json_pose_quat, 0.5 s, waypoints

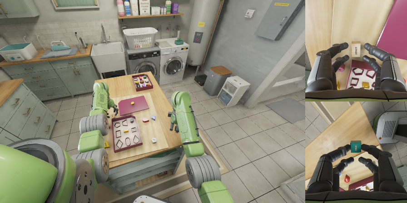R 530 -22 104, 0 0 -100, -100 0 0, 22, tips 18 -19 146, 18 19 146, -18 13 145, -18 -14 145. L 562 471 52, 0 0 -100, 69 -72 0, 37, tips 18 27 147, 18 -27 146, -18 -26 147, -18 26 147. Base. Head 15 45. Camera 96 6 746, 69 19 -70, 26 -97 -1
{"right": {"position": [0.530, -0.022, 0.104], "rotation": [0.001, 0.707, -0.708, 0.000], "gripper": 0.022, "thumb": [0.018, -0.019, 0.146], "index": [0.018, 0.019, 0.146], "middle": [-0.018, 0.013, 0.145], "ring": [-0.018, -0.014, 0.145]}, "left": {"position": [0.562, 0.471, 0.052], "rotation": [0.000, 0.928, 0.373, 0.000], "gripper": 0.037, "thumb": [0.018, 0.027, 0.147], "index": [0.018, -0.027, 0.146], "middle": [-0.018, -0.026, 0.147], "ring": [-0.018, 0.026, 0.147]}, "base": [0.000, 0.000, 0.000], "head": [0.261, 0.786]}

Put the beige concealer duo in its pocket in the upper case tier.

{"right": {"gripper": 0.007, "thumb": [0.018, -0.013, 0.145], "index": [0.018, 0.012, 0.144]}, "left": {"position": [0.560, 0.469, 0.033], "rotation": [0.000, 0.923, 0.384, -0.001], "middle": [-0.018, -0.027, 0.147], "ring": [-0.018, 0.027, 0.147]}}
